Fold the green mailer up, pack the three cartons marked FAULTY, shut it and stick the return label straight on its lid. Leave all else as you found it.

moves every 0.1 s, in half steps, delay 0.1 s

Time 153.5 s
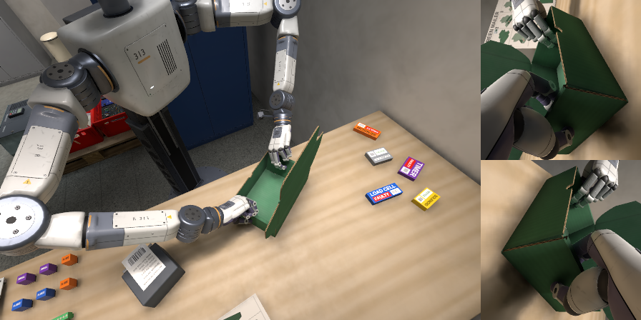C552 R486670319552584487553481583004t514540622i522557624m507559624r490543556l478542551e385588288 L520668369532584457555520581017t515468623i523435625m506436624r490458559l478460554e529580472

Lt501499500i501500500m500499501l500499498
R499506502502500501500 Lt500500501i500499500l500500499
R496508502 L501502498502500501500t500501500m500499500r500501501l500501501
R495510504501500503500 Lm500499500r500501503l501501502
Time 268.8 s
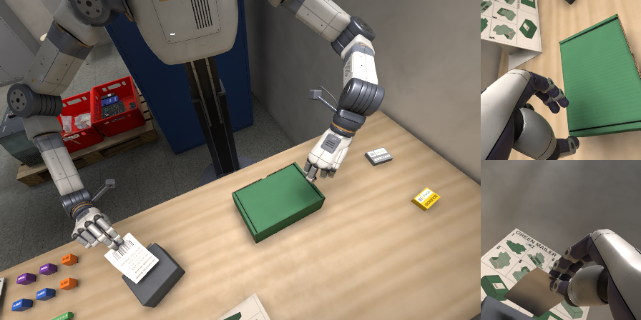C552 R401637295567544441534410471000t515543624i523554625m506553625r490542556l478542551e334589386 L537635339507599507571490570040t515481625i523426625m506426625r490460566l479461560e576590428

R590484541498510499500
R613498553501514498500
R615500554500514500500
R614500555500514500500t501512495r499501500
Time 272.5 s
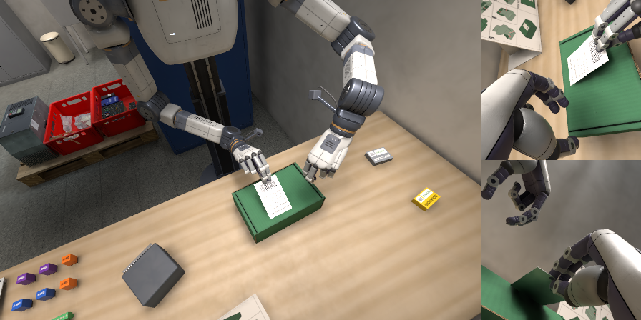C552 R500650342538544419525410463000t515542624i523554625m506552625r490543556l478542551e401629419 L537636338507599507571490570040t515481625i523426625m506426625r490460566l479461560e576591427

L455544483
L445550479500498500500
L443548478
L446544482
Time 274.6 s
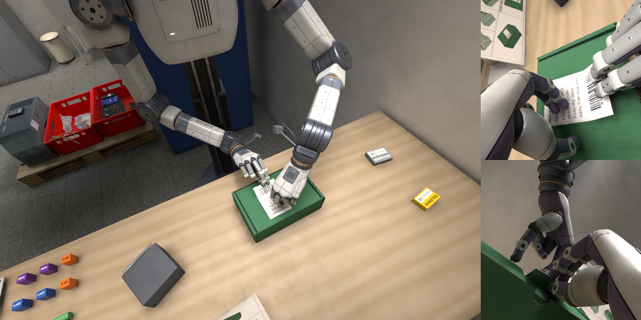C552 R499656343538544419525410463000t515540625i523554625m507553625r490543556l478542551e401629418 L514657332506600505570492571038t515481625i523429625m506427625r490460566l479461560e561603419

R497492501t500493498i500505500m500507500r500500504l501498505 Li502489502m500495502
Rt499495498r500498506l500499504 Lm500495502
Rr500499503l501498504 Li502488502
R496500507t499501499i501500500r500500502l501499504 Lm500494502
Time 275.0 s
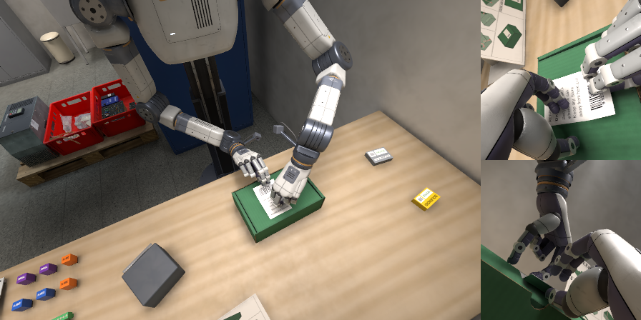C552 R499654343538544419525410464017t516529624i523561625m506561625r490542560l478540554e401629418 L514657332506600505570492571038t515481625i523429625m506427625r490460566l479461560e561603419

R495500509t499502499r500500502l501499504 Li502487502
R493500512t499503499
R494500515t499503499r500500502 Li503486501
R493500517t499504499r500500502l500500501
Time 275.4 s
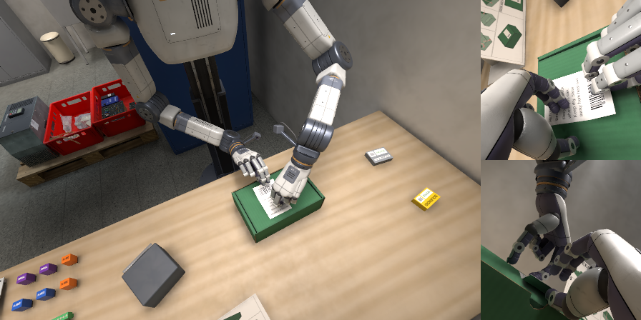C552 R499654344538544418525410464017t516529624i524561625m506561625r490541563l479539559e401629418 L514656332506600505570492571039t515481625i524428626m506426625r490460566l479461560e561603419

R494500510t500502500 Li502486501
R496502502t500501501r500499501 Li502486501
Rr500499501
R499502497
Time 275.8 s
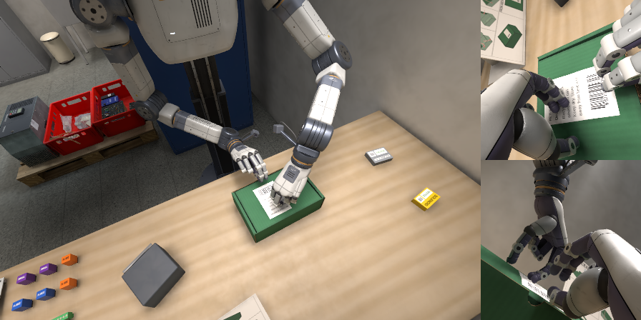C552 R498654347538544419525410464014t515532623i524561625m506561625r490541565l478539560e399629421 L514656332506600505570492571040t515481625i524426626m506425626r490460566l479461560e561603419

hold
Lm500496501
hold
Lm501497501
R501502494
hold
R501502494
Li501486501
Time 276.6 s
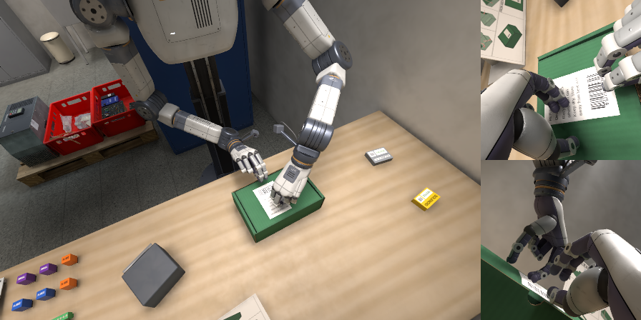C552 R498654347538544419525410464014t515532624i524561625m506561625r490540566l479539560e399629421 L515656332506600505570492571040t515481625i524426626m506425626r490460566l479461560e561603419

hold
Lm500498501
R498502499t500493500i500507500m500507500 Li501486500
R487492513503504495500t500487500i500514500m500513500 L497524505m500498500
R470480527511506490500 L494522506
R443464510521506496500 L493520508m500498501
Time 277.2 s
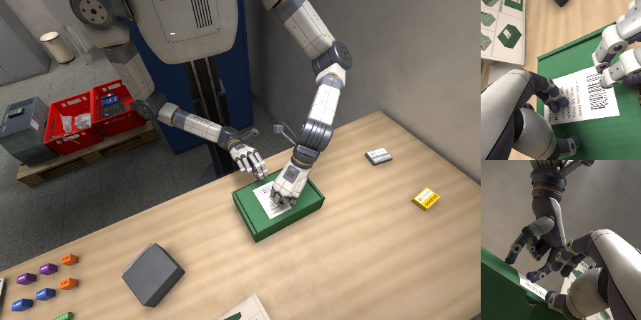C552 R496653349538544419523410462031t515524624i524570625m506570625r490540566l479539560e398629422 L514657332506600505570492571041t515481625i524426625m506425625r490460566l479461560e561603419

R414452480530504508500e436488574 L491518507
R398446452530502513500e433486558
R395446443525500512500e428486520 L491518507m501499501
R398450437522500510500e424488488 L490518513i502488502
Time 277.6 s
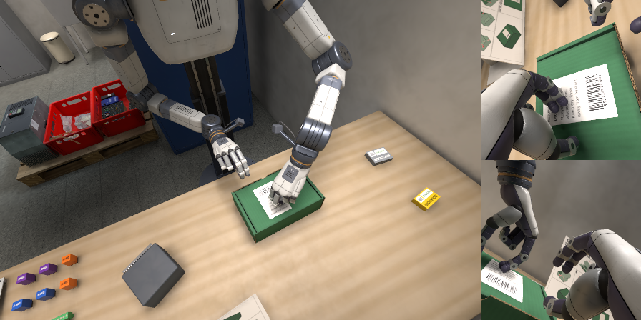C552 R480645345534559427525420446040t515520624i524575625m506574625r490540566l479539560e388627434 L514657332506600506570492571041t515481625i523424625m506425625r490460566l479461560e561604419

R402452438522500510500e418486461 L487518522i502489502
R404456441523500509500e411482438 L482520534i502490502
R414460449520500509500e408476423 L480520542i503493501m500501500
R445476468515500506500e437480442 L480522546i503496500
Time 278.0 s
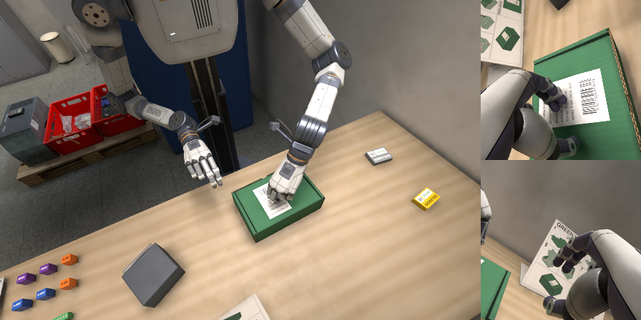C552 R461636334530571436530430436040t515519624i524575625m506574625r490540566l479539560e372624428 L511656335506600505570492571045t515481625i523417627m507424626r490460566l479461560e562604421

R477490484e472490472 L481518544i503500500
R499502497502500501500 L483518545i503504500
L485516545i503506500
L487516539i502508500
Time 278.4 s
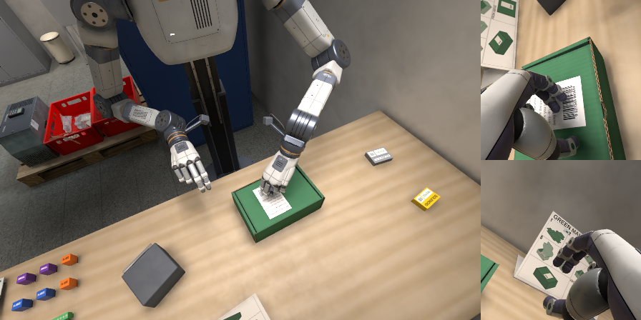C552 R456634332528574440532433433040t515519624i524575625m506574625r490540566l479539560e364621421 L508657342506600505570492571046t515481625i524415626m507425626r490460566l479461560e563605426

L490516529i501509500
L500514507i500509499m499501499
L511514486i500508499
L521514468i500508499
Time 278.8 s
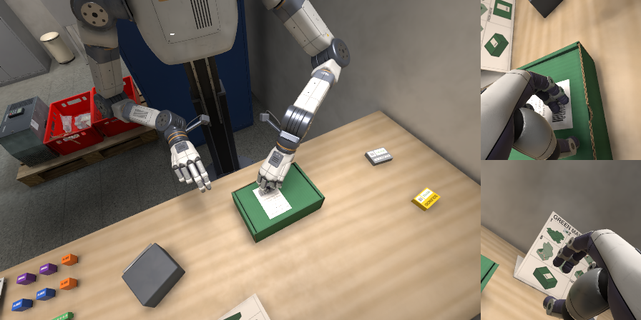C552 R456634332528574439532433433040t515519624i524575625m506574625r490540566l479539560e364621421 L506657345506600506570492571042t515481625i526422626m506426625r490460566l479461560e563606429

L528512461
L530510457i499503500
L528510456i499500501m500498502
L526510455i499497501m501497502
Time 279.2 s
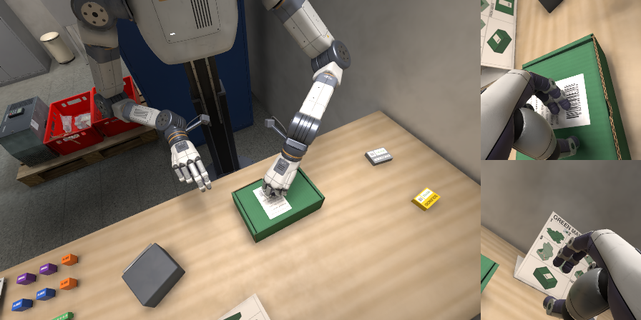C552 R456634332528574439532433433040t515519624i524575625m506574625r490540566l479539560e364621421 L509657338506600507570491571036t515481625i525432624m506428624r490460566l479461560e562605424

L525510457i499495501m501495502
L525510457i499493501
L525510457i499492502m500493503
L523512465i499492502
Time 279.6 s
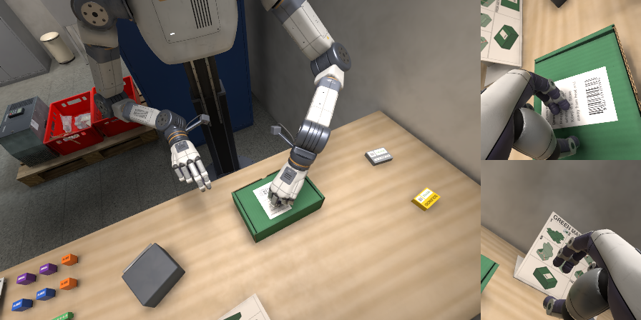C552 R456634332528574439532433433040t515519624i524575625m506574625r490540566l479539560e364621421 L513657331507600507570491570036t515481625i524431625m507429624r490460566l479461560e560604418

L517510475i499492502m499493503
L514502488i499492501m499493502
L516488496
L522470513i500494500
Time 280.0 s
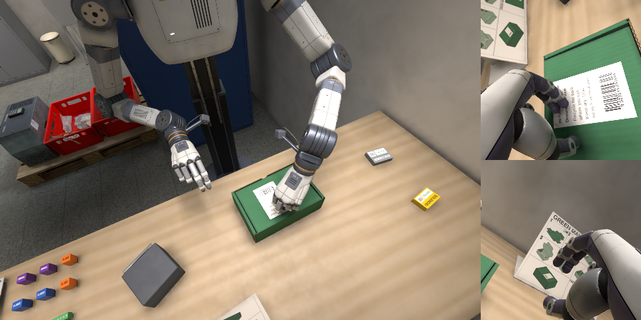C552 R456634332528574439532433433040t515519624i524575625m506574625r490540566l479539560e364621421 L516656327507600507570490570041t515481625i523424626m506424626r490460566l479461560e559603415

L527450532i501501499
L538436562i501504499m500503499
L547432581m500504499
L552432589m500504499
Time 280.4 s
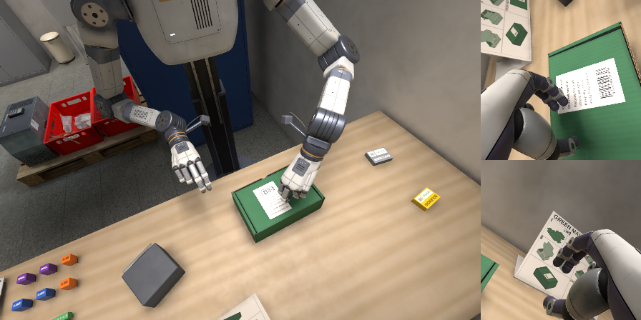C552 R456634331528574439532433433040t515519624i524575625m506574625r490540566l479539560e364621421 L521647334508599507570490571043t515481625i523424625m506422626r490460566l479461560e566600420

L552434589i500501500
L551432590
L550436585
L533456559
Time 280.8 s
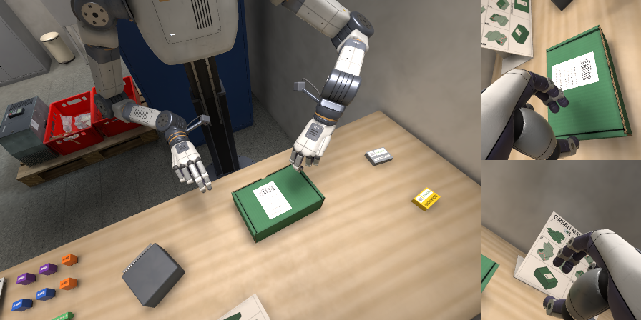C552 R456634331528574440532433433040t515519624i524575625m506574625r490540566l479539560e364621421 L531634351508599507570490571041t515481625i523425625m506425626r490460566l479461560e578590436

hold
hold
L500502496
hold
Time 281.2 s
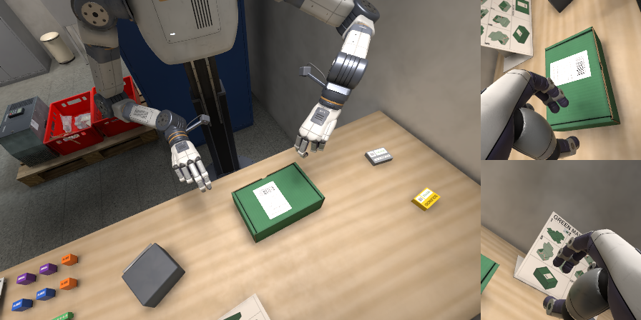C552 R456634332528574439532433433040t515519624i524575625m506574625r490540566l479539560e364621421 L534630357507599507570490571041t515481625i523426625m506425626r490460566l479461560e582584443

hold
R501498503
R500498504 L501500503
R498498503
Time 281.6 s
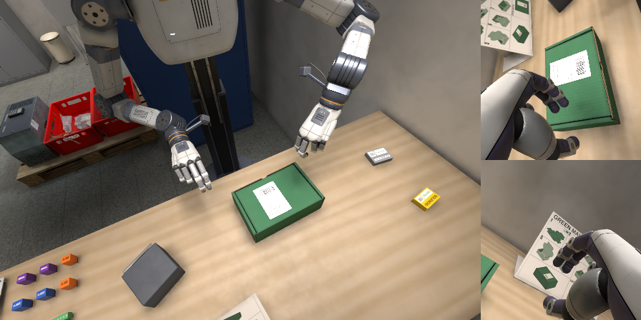C552 R456634332528574439532433433040t515519624i524575625m506574625r490540566l479539560e364621421 L534630357507599508570489571041t515481625i523426625m506425626r490460566l479461560e582584443

hold
hold
hold
hold
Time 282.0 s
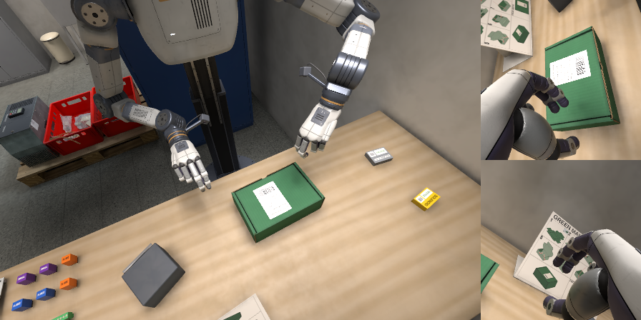C552 R456634332528574439532433433040t515519624i524575625m506574625r490540566l479539560e364621421 L534630357507599508570489571041t515481625i523426625m506425626r490460566l479461560e583584443

hold
hold
hold
hold
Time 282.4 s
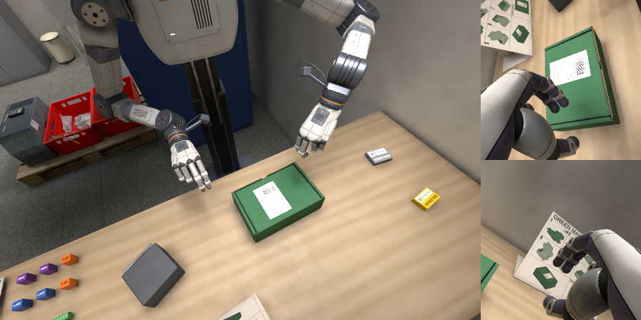C552 R456634332528574439532433433040t515519624i524575625m506574625r490540566l479539560e364621421 L534630357507599508570489571041t515481625i523426625m506425626r490460566l479461560e583584443

hold
hold
hold
hold
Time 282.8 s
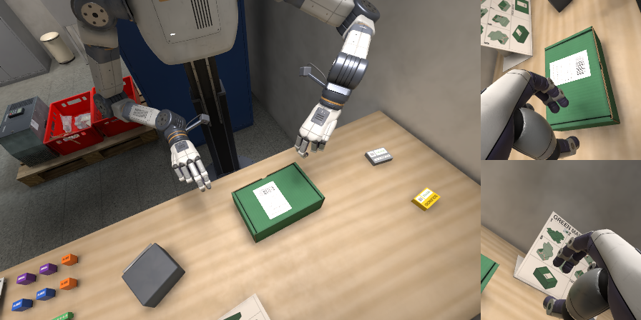C552 R456634332528574439532433433040t515519624i524575625m506574625r490540566l479539560e364621421 L534630357507599508570489571041t515481625i523426625m506425626r490460566l479461560e583584443

done
